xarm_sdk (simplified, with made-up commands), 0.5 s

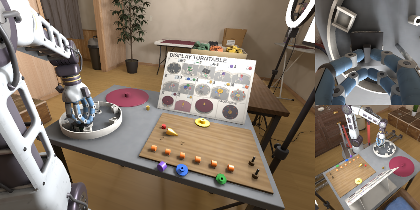R 527 202 811, 4 -12 -99, 97 24 1, 7, tips 18 -11 146, 18 11 147, -18 6 145, -18 -5 146. Base. Camera 246 -306 1168, 75 47 -48, 55 -83 5
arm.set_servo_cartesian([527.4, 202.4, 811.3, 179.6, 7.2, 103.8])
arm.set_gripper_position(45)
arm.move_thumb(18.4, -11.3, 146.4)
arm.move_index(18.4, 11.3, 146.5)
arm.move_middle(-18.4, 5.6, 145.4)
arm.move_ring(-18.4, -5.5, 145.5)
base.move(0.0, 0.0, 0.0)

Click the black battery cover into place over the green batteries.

arm.set_servo_cartesian([526.9, 202.3, 801.1, 179.6, 7.2, 103.9])
arm.set_gripper_position(0)
arm.move_thumb(18.4, 0.0, 141.7)
arm.move_index(18.4, -5.8, 138.8)
arm.move_middle(-18.4, -8.1, 138.7)
arm.move_ring(-18.4, 8.3, 138.8)
base.move(0.0, -0.2, 0.0)
